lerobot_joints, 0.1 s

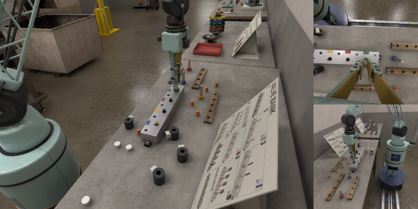R joints 41 29 111 0 40 -126, 553 -452 119, 0 0 -100, 100 -8 0, 14. Torso joints 37. Base. Camera -244 -726 582, 73 36 -59, 40 -92 -7
{"j1.pos": 40.9, "j2.pos": 29.2, "j3.pos": 111.0, "j4.pos": 0.1, "j5.pos": 39.9, "j6.pos": -126.1, "grip.pos": 8, "t1.pos": 37.2, "forward.pos": 0.0, "left.pos": 0.0, "turn_left.pos": 0.0}

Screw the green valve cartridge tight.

{"j1.pos": 40.9, "j2.pos": 29.2, "j3.pos": 111.0, "j4.pos": 0.2, "j5.pos": 39.9, "j6.pos": -105.7, "grip.pos": 0, "t1.pos": 37.3, "forward.pos": 0.0, "left.pos": 0.0, "turn_left.pos": 0.0}
